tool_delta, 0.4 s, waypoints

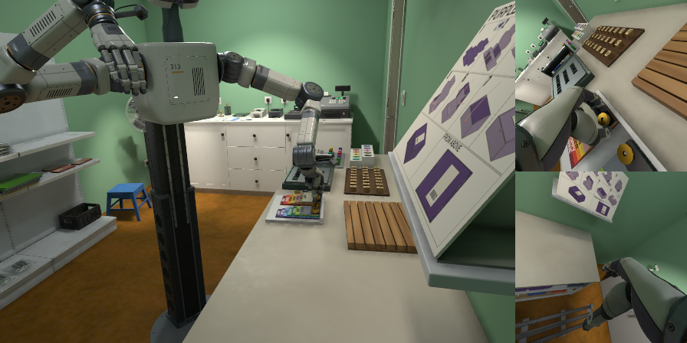R -283 35 776, 0 100 0, 64 0 -77, 96, tips 15 -12 123, 21 106 124, 4 106 125, -13 107 122, -28 104 102. L 211 504 1272, 0 100 0, -44 1 -90, 30, tips 15 -24 124, 24 -69 126, 7 -69 125, -10 -40 66, -21 -39 60. Base. Camera 559, -1 29 96, 100 5 0

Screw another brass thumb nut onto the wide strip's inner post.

R500500500 L500500499500500500476t500491499i500508499m499506499r500500500l500500499 B500500500
